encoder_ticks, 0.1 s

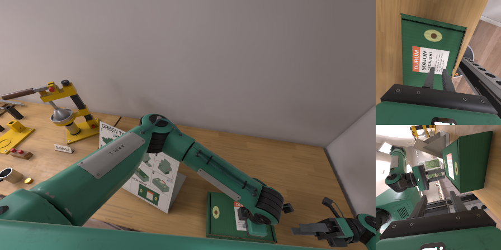R joints -37 43 16 101 129 -95 -19, 249 -362 1039, -6 99 -10, 1 -10 -100, 60. L joints 69 -15 -110 99 67 -79 28, 269 -198 1000, 0 0 -100, -100 2 0, 20. Torso joints 868. Base. Camera 132 1 1658, 67 5 -74, 7 -100 0
1626,2543,2230,3202,3516,969,1837,60,2837,1882,792,3171,2813,1148,2365,20,868,0,0,2048

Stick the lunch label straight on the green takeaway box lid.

1620,2549,2244,3207,3527,963,1844,60,2869,1925,821,3247,2831,1123,2382,20,868,0,0,2048
